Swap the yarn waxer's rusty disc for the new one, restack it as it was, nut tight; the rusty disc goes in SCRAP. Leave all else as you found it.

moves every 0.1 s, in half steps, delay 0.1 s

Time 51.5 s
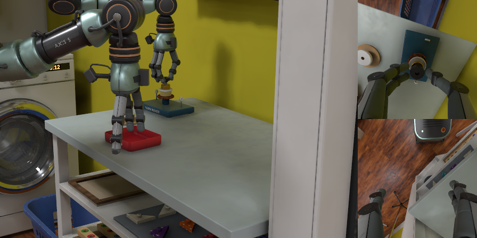C515 R475584531500600500518500598126t500425646i512574647m488574647e401551544 L491595731500600500586500551032t500525645i512476647m488476647e413527715

L498496499501566498500
hold
L496498499500504500500
hold
hold
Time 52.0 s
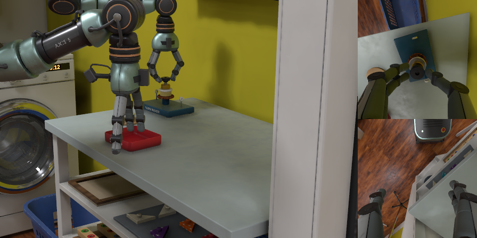C515 R475584531500600500518500598126t500425646i512574647m488574647e401551544 L490595731500600500594500533032t500525645i512476647m488476647e413527715

Lt500497500i500504500m500504500
L498496499500498500500t500496500i500505500m500505500
Lt500496500m500505500
Lt500496500i500505500m500505500
L497496498501498498500t500496500i500505500m500505500
Lt500501500i500505500m500505500
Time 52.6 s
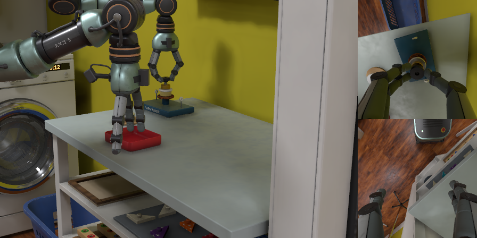C515 R475584531500600500518500598126t500425646i512574647m488574647e401551544 L491595731500600500594500534023t500521645i512481647m488481647e413527715

L497498498500498500500i500502500m500500499
L497498498500492500500t500491497i500506498m500507498
L498498499500454500500t500481493i500511495m500512495
L498496499500412500500t500478491i500514494m500515494
L497496498500392500500t500484494i500511496m500511496
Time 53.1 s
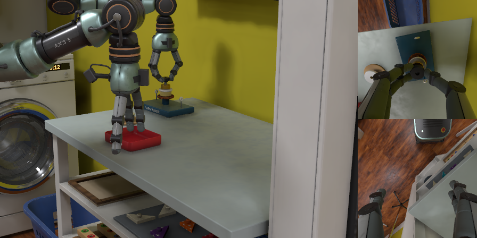C515 R475584531500600500518500598126t500425646i512574647m488574647e401551544 L491595731500600500583500556018t500519645i512484646m488484646e413527715

L497496498500390500500t500484494m500512496
L497496498500386500500
L497496498500386500500
L497496498500390500500
L497496498500386500500
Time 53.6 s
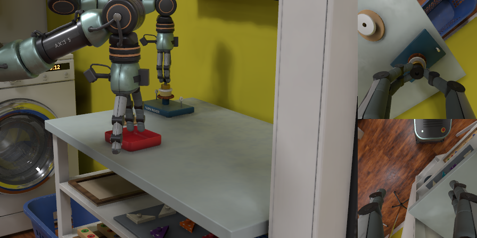C515 R475584531500600500518500598126t500425646i512574647m488574647e401551544 L490595731500600500484500599018t500519645i512484646m488484646e412527716

L498496499500388500500t500483493i500513495m500513495
L498496499500388500500t500482493
L498496499500388500500
L498496499500390500500t500481492i500514495m500514495
L498496499500386500500
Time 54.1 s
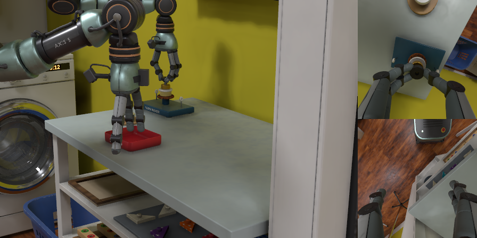C515 R475584531500600500518500598126t500425646i512574647m488574647e401551544 L490595731500600500407500537018t500519645i512484646m488484646e412527715

L498496499500386500500t500479491i500516494m500516494
L498496499500390500500t500478490i500517493m500517493
L498496499502388501500
L498496499502388501500
L498496499500388500500
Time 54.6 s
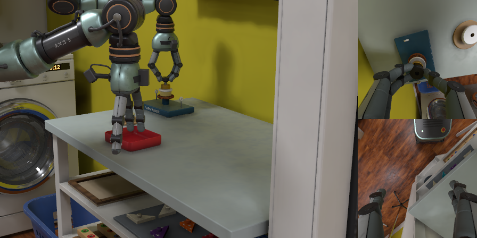C515 R475584531500600500518500598126t500425646i512574647m488574647e401551544 L490595731499600500416500446017t500519645i512485646m488484646e413528715

L498496499501386498500
L497496500501390498500
L497496500500388500500
L497496500500388500500
L497496500500388500500
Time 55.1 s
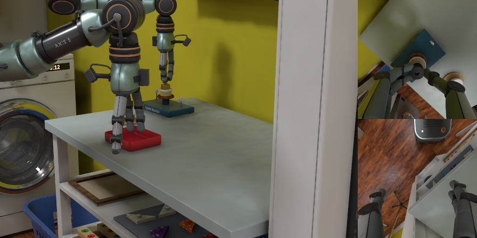C515 R475584531500600500518500598126t500425646i512574647m488574647e401551544 L491595731500600500513500401017t500519645i512485646m488484646e413527715

L497496500500386500500
L496496499500388500500
L497496498500390500500
L497496498500390500500
L497496498500394500500
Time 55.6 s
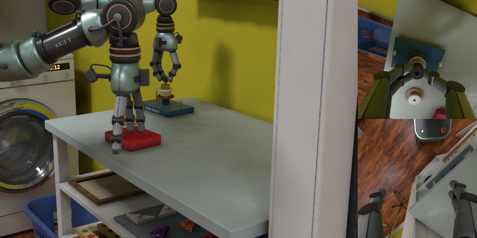C515 R475584531500600500518500598126t500425646i512574647m488574647e401551544 L491595731500600500588500453017t500519645i512485646m488484646e413527715

L496496499500434500500
hold
L497496498500496500500
hold
hold
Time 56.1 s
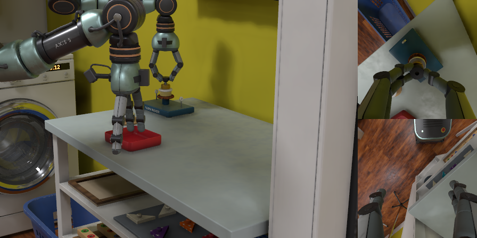C515 R475584531500600500518500598126t500425646i512574647m488574647e401551544 L491595731500600500600500491017t500519645i512485646m488484646e413527715

L497496498500502500500t500483493i500512495m500512495
Lt500494498i500504499m500504499
L497496498500502500500t500501500i500499500m500499500
L497496498500510500500t500502500i500498500m500498500
L497496498500548500500t500503500i500497500m500497500
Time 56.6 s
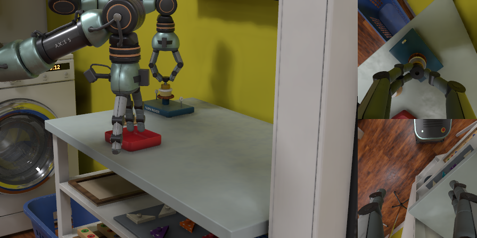C515 R475584531500600500518500598126t500425646i512574647m488574647e401551544 L491594731499600500599500483022t500522645i512482646m488482646e413527715

L497498498501588498500t500503500i500496500m500496500
L498498499501608498500t500505500i500494500m500493500
L497496500500614500500m500495500
L497496498500614500500t500501500
L497496498500614500500
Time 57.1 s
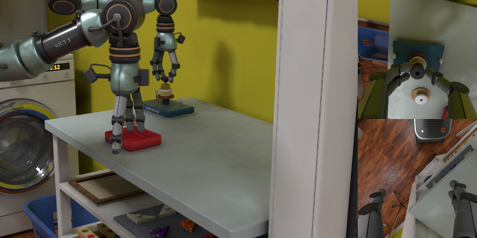C515 R475584531500600500518500598126t500425646i512574647m488574647e401551544 L490594731500600500538500408033t500526645i512476647m488476647e413527715

L498498499500610500500
L498498499500610500500
L497496498500612500500
L497496498500614500500
L498496499498614499500
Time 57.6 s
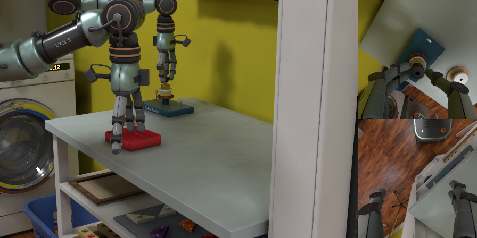C515 R475584531500600500518500598126t500425646i512574647m488574647e401551544 L491594731499600500440500420032t500525645i512476647m488476647e413527715

L498498499498612499500
L496496499500612500500
L496496499501610498500
L498496499501612498500
L497498498500610500500
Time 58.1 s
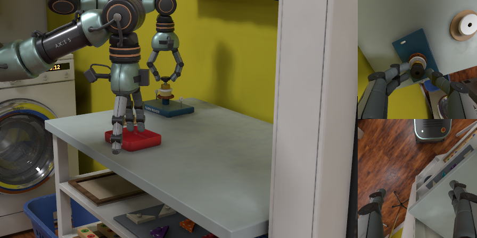C515 R475584531500600500518500598126t500425646i512574647m488574647e401551544 L491594731500600500400500502032t500525645i512476647m488476647e412527716

L497498498500610500500
L497498498500612500500
L498496499500614500500
L498496499500610500500
L497496498500612500500
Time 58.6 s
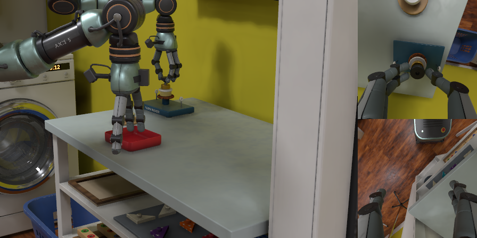C515 R475584531500600500518500598126t500425646i512574647m488574647e401551544 L491594731500600500459500591032t500525645i512476647m488476647e413527715

L497498498501612498500
L497498498501614498500
L497496500500614500500
L497496500500614500500
L497498498500610500500
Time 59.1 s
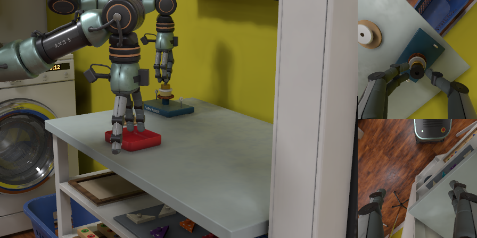C515 R475584531500600500518500598126t500425646i512574647m488574647e401551544 L491594731500600500559500581032t500525645i512476647m488476647e413527716

L497498498500612500500
L498496499500604500500
L498496499501566498500
hold
L497496498500504500500
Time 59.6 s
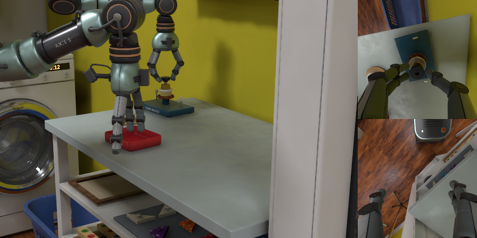C515 R475584531500600500518500598126t500425646i512574647m488574647e401551544 L491594731500600500594500534032t500525645i512476647m488476647e412527716

hold
hold
Lt500496500i500504500m500504500
Lt500495500i500505500m500505500
L498498499500498500500m500505500
Lt500500501i500505500m500505500
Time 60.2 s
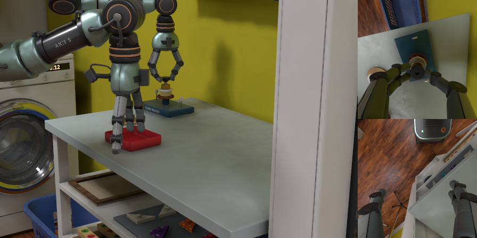C515 R475584531500600500518500598126t500425646i512574647m488574647e401551544 L491594731500600500594501534025t500522646i512480647m488480647e413527715

Lt500501500i500505500m500505500
L497496498501498498500i500505500m500505500
L497496498t500498500i500501500m500501500
L498498499500492500500t500489497i500506498m500507498
L498498499500452500500t500480493i500512495m500513495
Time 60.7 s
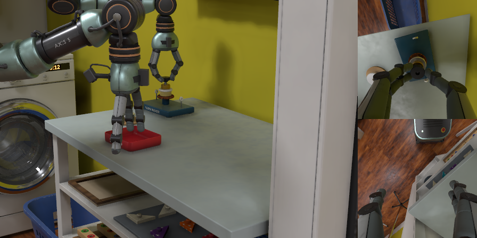C515 R475584531500600500518500598126t500425646i512574647m488574647e401551544 L491594731500600500591500541020t500521646i512484647m488483647e413527715

L498496499500412500500t500476489i500518492m500519492
L497496498500394500500t500483493i500513495m500515494
L497496498500388500500t500485494i500511496m500513495
L497496498500388500500
L497496498500390500500
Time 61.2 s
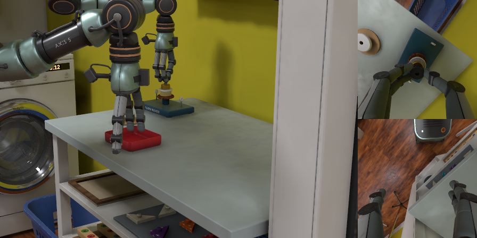C515 R475584531500600500518500598126t500425646i512574647m488574647e401551544 L490595731500600500515500599019t500519645i512485646m488483647e413527716

L497496498500388500500
L498496499500388500500
L498496499500386500500
L498496499500390500500t500484493i500512495m500514494
L498496499502390501500t500485494i500511496
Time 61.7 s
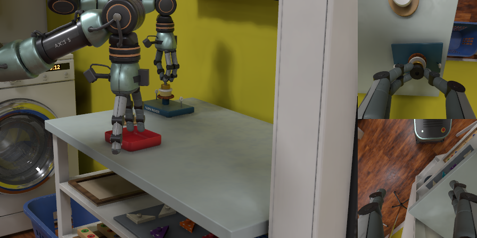C515 R475584531500600500518500598126t500425646i512574647m488574647e401551544 L490594731500600500430500571019t500520645i512485646m488483647e412527716

L498496499502386501500m500513495
L498496499500388500500t500484493i500512495m500514494
L498496499501388498500t500482493m500515494
L498496499501388498500t500480491i500514494m500516493
L498496499500386500500t500479490m500517493
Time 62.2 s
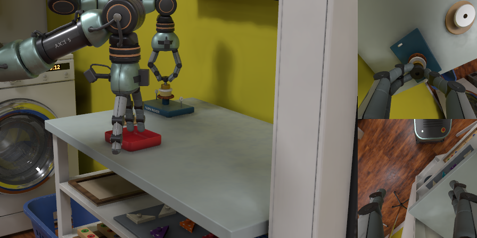C515 R475584531500600500518500598126t500425646i512574647m488574647e401551544 L491595731500600500406500465018t500520645i512485646m488484646e412527715

L498496499500388500500t500478490i500515494m500518493
L498494499500388500500
L498494499500388500500
L497496500500388500500
L496496499500388500500
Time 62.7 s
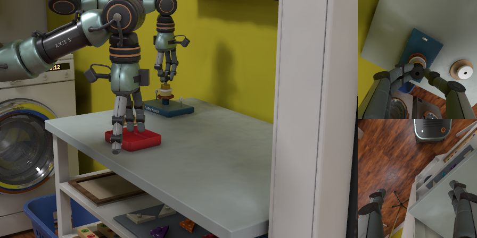C515 R475584531500600500518500598126t500425646i512574647m488574647e401551544 L491594731500600500473500404018t500520645i512485646m488484646e413527715

L496494499500388500500
L497496498500388500500
L497496498500390500500
L497494498500386500500
L497494498500386500500
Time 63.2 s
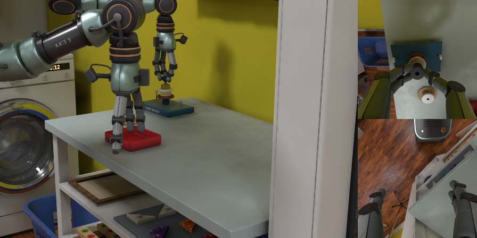C515 R475584531500600500518500598126t500425646i512574647m488574647e401551544 L491594731500600500576500435018t500519645i512485646m488484646e413527716

L497496498500388500500
L497496498500396500500
L497494498500436500500
L497496498500474500500
hold
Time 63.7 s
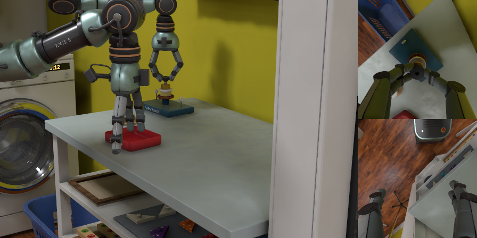C515 R475584531500600500518500598126t500425646i512574647m488574647e401551544 L491594731500600499600500491018t500519645i512485646m488483646e412527716

hold
Lt500483493i500511496m500514495
L497494498500502500500t500494498i500504499m500505499
L497494498500504500500t500501500i500499500m500499500
L497496498500510500500t500502500i500498500m500498500
L497496498501548498500t500503500i500497500m500497500
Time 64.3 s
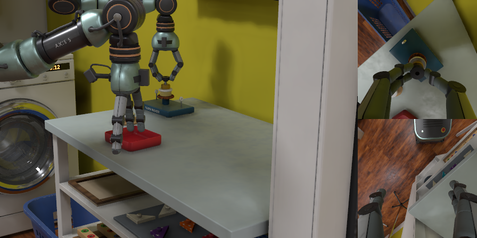C515 R475584531500600500518500598126t500425646i512574647m488574647e401551544 L491594731500600499598500483023t500522645i512483646m488481647e413527716

L497496498501588498500t500503500i500496500m500496500
L498496499500608500500t500503500
L498498499500612500500t500501500
L498498499500610500500i500497500m500497500
L497498498500610500500i500497500
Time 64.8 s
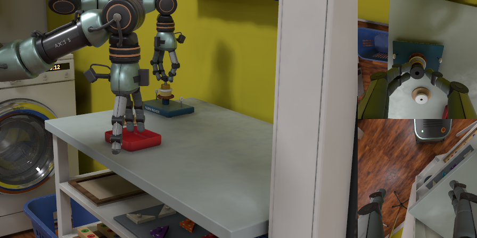C515 R475584531500600500518500598126t500425646i512574647m488574647e401551544 L491594731500600500547500412030t500525645i512479646m488478647e413527715

L497496498501610498500i500497500
L497496498501612498500
L497496500500612500500
L497498500500612500500i500499500
L498498499500612500500
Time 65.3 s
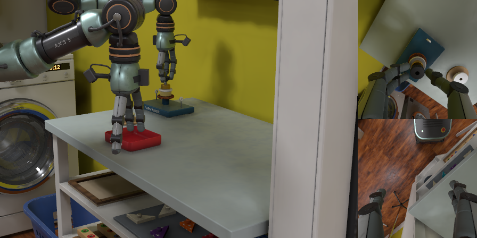C515 R475584531500600500518500598126t500425646i512574647m488574647e401551544 L491594731500600500448500414032t500525645i512476646m488476647e413527716

L497496498500610500500
L497496498500610500500
L497496498500612500500
L497498498500612500500
L498498499500612500500
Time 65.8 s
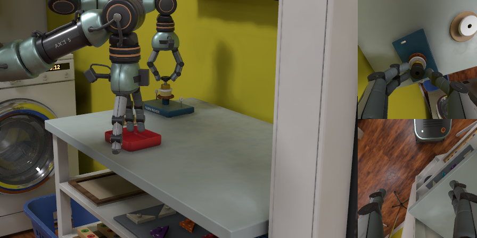C515 R475584531500600500518500598126t500425646i512574647m488574647e401551544 L490594731500600500401500511032t500525645i512476646m488476647e413527716

L498498499500610500500
L497496498500610500500
L497496498500612500500
L497496500500610500500
L497496500498610499500
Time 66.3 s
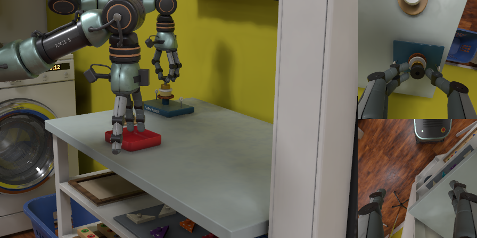C515 R475584531500600500518500598126t500425646i512574647m488574647e401551544 L491594731500600500450500586032t500525645i512476646m488476647e413527715

L497496498498612499500
L497498498501612498500
L497498498501610498500
L497496498500612500500
L498496499500612500500
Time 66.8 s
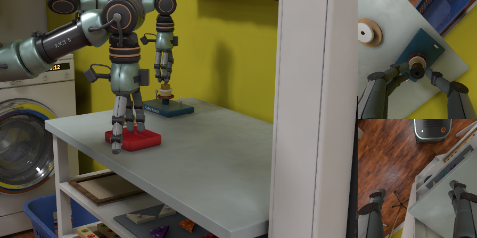C515 R475584531500600500518500598126t500425646i512574647m488574647e401551544 L490594731500600500549500587032t500525645i512476646m488476647e412527716

L498498499500612500500
L497498498500604500500
L497496498501566498500
L498496499501524498500
L497496500500504500500
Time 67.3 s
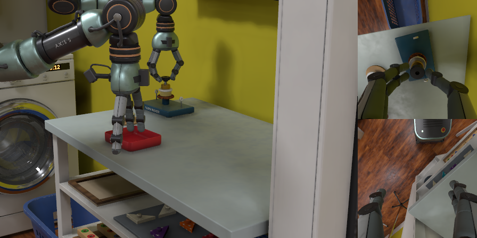C515 R475584531500600500518500598126t500425646i512574647m488574647e401551544 L491594731500600500594500535032t500525645i512476646m488476647e412527716

L497498498
Lt500496500i500504500m500505500
Lt500495500i500505500
Lt500495500m500506500
Lt500499500i500505500m500506500
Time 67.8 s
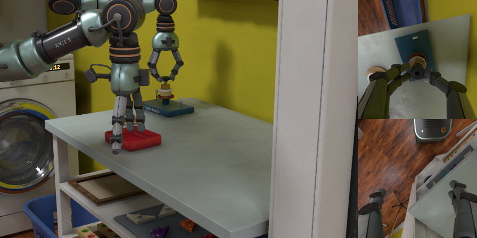C515 R475584531500600500518500598126t500425646i512574647m488574647e401551544 L491594731500600500594500535024t500521646i512480646m488481647e413527716

L496496499500498500500t500501500i500505500m500506500
Li500505500m500506500
Lt500496499i500501500m500502499
L498498499501498498500t500488496i500504498m500506497
L500498500501490498500t500482493i500509496m500510495
